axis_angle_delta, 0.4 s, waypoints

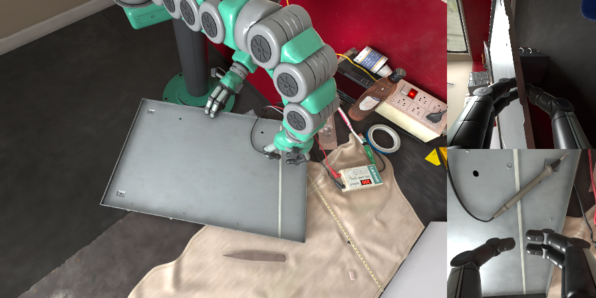R 862 -63 800, 7 1 -100, 56 83 5, 14, tips 0 -18 129, 12 14 130, -12 14 130. L 608 -172 769, 37 -80 -47, -20 42 -89, 1, tips 0 10 144, 12 -8 146, -12 -8 146. Camera 978 -338 1395, -34 20 -92, 46 89 2

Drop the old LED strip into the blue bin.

right position: 0.1 0.1 -3.4; rotation: 0.57 0.69 0.44 0.2; thumb: 0.0 0.1 0.1; index: 0.0 0.1 0.0; middle: 0.0 0.1 0.0
left position: 0.0 0.0 0.0; rotation: 0.87 0.48 -0.13 0.2; gripper: 0.0; thumb: 0.0 -1.3 -0.7; index: 0.0 0.4 -0.1; middle: 0.0 0.5 -0.2
